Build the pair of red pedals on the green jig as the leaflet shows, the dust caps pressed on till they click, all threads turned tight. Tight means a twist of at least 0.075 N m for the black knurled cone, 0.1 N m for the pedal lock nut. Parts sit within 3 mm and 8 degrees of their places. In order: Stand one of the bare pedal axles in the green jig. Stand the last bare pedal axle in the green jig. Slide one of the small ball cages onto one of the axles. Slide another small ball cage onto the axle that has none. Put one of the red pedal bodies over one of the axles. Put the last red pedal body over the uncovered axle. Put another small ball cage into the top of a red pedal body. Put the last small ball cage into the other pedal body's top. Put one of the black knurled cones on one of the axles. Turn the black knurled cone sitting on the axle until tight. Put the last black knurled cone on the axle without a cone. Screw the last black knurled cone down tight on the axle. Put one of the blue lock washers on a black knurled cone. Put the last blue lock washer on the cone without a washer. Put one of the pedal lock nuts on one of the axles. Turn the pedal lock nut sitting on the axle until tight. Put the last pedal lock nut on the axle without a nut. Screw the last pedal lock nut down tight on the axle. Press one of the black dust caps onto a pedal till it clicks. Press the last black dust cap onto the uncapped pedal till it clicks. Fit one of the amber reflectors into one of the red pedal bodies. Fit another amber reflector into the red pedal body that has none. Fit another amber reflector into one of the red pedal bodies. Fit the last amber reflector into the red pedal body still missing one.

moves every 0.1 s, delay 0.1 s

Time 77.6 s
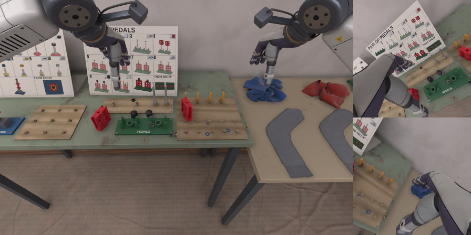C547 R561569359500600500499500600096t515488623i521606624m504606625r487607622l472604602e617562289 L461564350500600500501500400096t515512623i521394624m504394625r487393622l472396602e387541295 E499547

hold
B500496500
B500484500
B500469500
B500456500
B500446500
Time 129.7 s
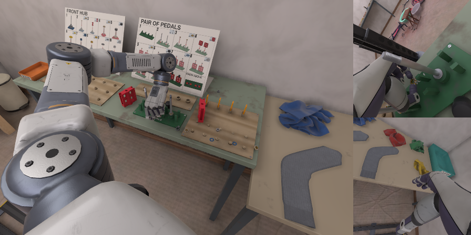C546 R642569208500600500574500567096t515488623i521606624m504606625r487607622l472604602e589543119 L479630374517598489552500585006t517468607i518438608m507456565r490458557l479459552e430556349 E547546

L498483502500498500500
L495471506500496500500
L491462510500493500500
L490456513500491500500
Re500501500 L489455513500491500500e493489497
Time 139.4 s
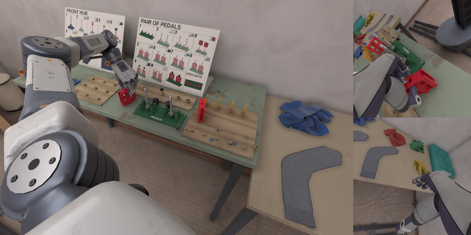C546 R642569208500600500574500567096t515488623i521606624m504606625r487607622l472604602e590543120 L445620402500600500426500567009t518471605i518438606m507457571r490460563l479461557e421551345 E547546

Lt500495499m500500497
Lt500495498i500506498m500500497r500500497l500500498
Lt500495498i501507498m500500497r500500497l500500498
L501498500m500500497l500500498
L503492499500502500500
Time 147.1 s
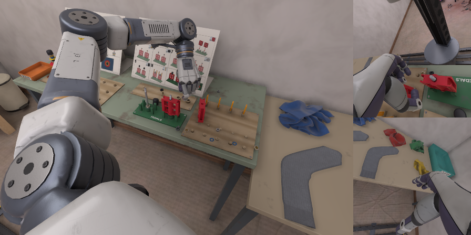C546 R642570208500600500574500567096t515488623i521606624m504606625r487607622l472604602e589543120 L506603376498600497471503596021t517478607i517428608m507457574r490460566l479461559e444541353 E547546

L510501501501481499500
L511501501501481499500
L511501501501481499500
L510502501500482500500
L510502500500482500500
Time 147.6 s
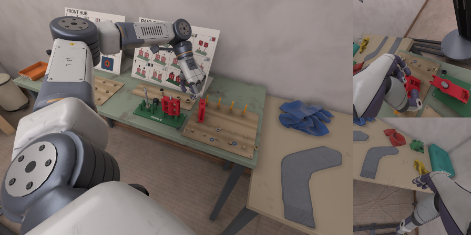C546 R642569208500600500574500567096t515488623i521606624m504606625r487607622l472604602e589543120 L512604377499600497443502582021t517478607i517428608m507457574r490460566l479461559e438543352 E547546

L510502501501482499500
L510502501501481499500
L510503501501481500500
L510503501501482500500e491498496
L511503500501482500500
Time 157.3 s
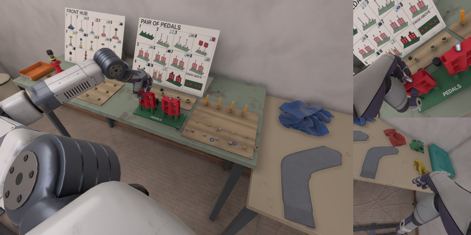C546 R642569208500600500574500567096t515488623i521606624m504606625r487607622l472604602e589543119 L467609389507600501456504410018t517476607i517430608m506457575r490459565l479460559e392574311 E547546

L501475499t500499500i500501500m501500500r500501501l500500501e503501505
L511483492500496500500t501495498i501505498m500500498r500500499l500500499
L523492484500491501500t500501500i500499500m500500501r500500501l500500501
L534497476500487502500
L541499471499485502500m500500501r500500501e514482528
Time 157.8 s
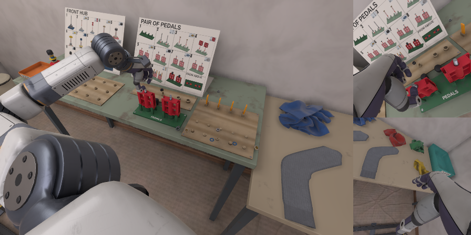C546 R642569208500600500574500567096t515488623i521606624m504606625r487607622l472604602e590543120 L475600383505600502466503406015t517474606i517432607m506457574r490460566l478461560e394570316 E547546

L543500469499484502500
L543500469499483502500l501500500
L543501469499483502500
L543503470499483501500
L540512472499484501500
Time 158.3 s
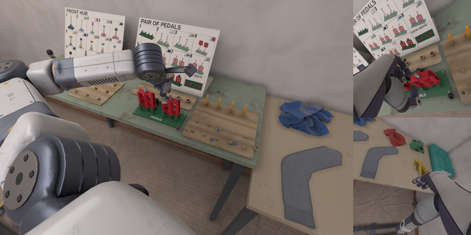C546 R642569208500600500574500567096t515488623i521606624m504606625r487607622l472604602e590543120 L495600368501600502492502400016t517475606i517431607m506457574r490460566l479461560e412552338 E547546

L535524475498487501500
L524537483498491501500
L513545491499495500500e530505516
Re499498500 L505542496e519514509
L500533499500499499500
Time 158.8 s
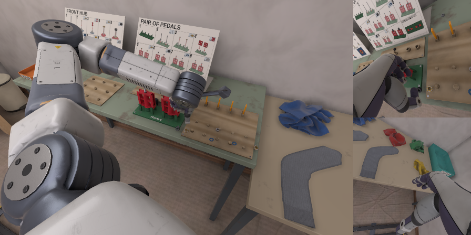C546 R642570208500600500574500567096t515488623i521606624m504606625r487607622l472604602e589543119 L508618358499600500510500400016t517475606i517431607m506457574r490460566l479461560e433547351 E547546

L500518500
hold
L500500500
hold
hold
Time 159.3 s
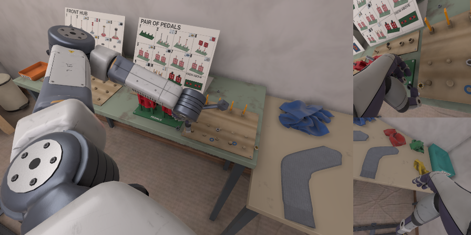C546 R642569208500600500574500567096t515488623i521606624m504606625r487607622l472604602e589543120 L508624358500600500510500401016t517475606i517431607m506457574r490460566l479461560e434548351 E547546

hold
L500509500
L500518501e502510502
L500522501e504512502
L500520501
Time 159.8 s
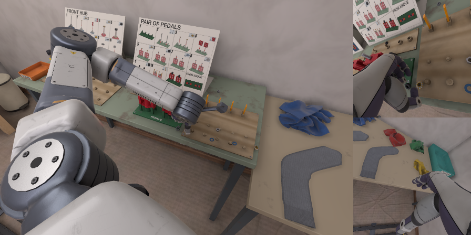C546 R642569208500600500574500567096t515488623i521606624m504606625r487607622l472604602e589543120 L508629358500600500510500401016t517475606i517431607m506457574r490460566l479461560e436551352 E547546

L500514500
L500509500
L500505499
hold
hold
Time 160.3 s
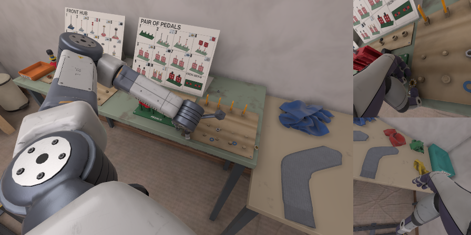C546 R642569208500600500574500567096t515488623i521606624m504606625r487607622l472604602e589543120 L508634358500600500510500401016t517475606i517431607m506457574r490460566l479461560e437552352 E547546

Lt500495500i500504501
hold
Li500504501
Li500505500
hold
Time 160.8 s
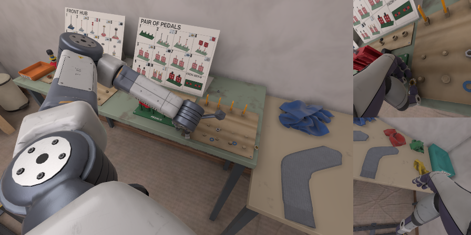C546 R642569208500600500574500567096t515488623i521606624m504606625r487607622l472604602e589543120 L508634358500600500510500401009t517470606i518435607m506457574r490460566l479461560e437552352 E547546

Lt500499500i500505500
Lt500498500i500504500
Li500504500
Lt500500499i500501499m500500499r500500499l500500499
Lt501498498i501503498m500500497r500500497l500500497
hold
Lt501497499i501504499m500500497r500500497l501500497
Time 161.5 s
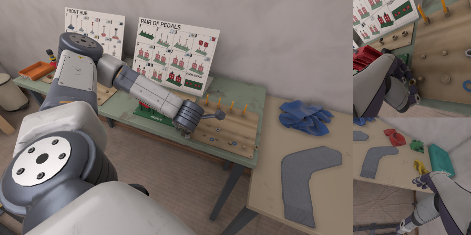C546 R642569208500600500574500567096t515488623i521606624m504606625r487607622l472604602e589543120 L508634358500600500510500401006t518469606i518438607m506457572r490460564l479461558e437552352 E547546

Lm500500497r500500497l501499497
Li500504499m500500497r500500497
Lm500500497r500500497l500500498
L500499501m500500497r500499497l500500498
L500493501
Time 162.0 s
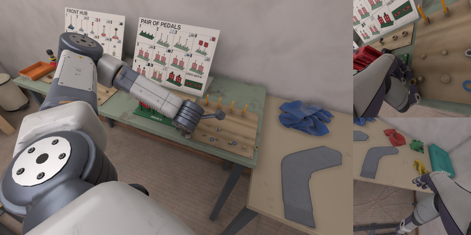C546 R642569208500600500574500567096t515488623i521606624m504606625r487607622l472604602e589543120 L508634358500600500510500401006t518469606i518438607m506457567r490460560l479460554e437552352 E547546

L500483500t499498499m500499498l500499499
L500468500
L500457500m500499498r500499499l500499499
L500451500
L498448502e486486494
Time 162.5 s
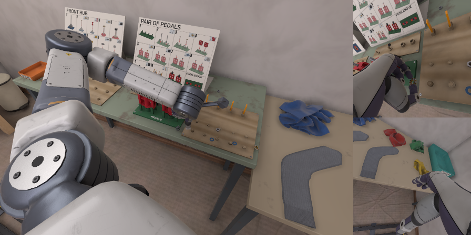C546 R642569208500600500574500567096t515488623i521606624m504606625r487607622l472604602e589543120 L508616358500600500510500401007t518468606i518438608m506455564r490459558l478459552e431549350 E547546

Re500500500 L491452510
L484458519
L475473528
L470485535
L471495532
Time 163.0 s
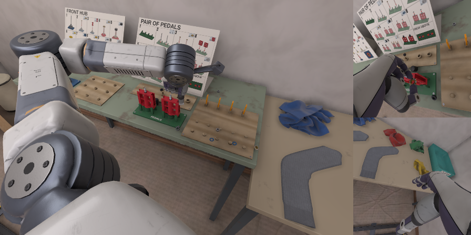C546 R642569208500600500574500567096t515488623i521606624m504606625r487607622l472604602e589543120 L498598369500600500510500401007t518468606i518438608m506455564r490458558l478459552e417549343 E547546

L478499525
L488501514
hold
hold
hold
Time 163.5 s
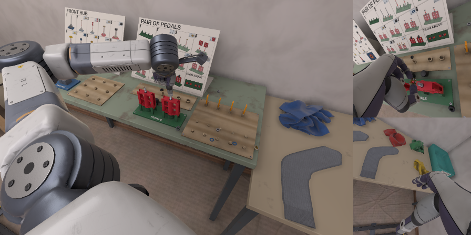C546 R642569208500600500574500567096t515488623i521606624m504606625r487607622l472604602e589543120 L493598376500600500510500401007t518468606i518438608m506455564r490458558l478459552e412552339 E547546

L500509501
L500516501
L500516500
L500510500
L501506500
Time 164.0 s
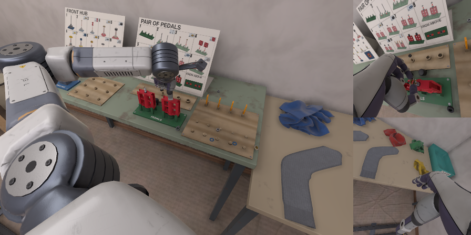C546 R642569208500600500574500567096t515488623i521606624m504606625r487607622l472604602e589543119 L493604376500600500510500401007t518468606i518438608m506455564r490458558l478459552e412552339 E547546

L500505500
hold
hold
hold
L500503500
L500507500
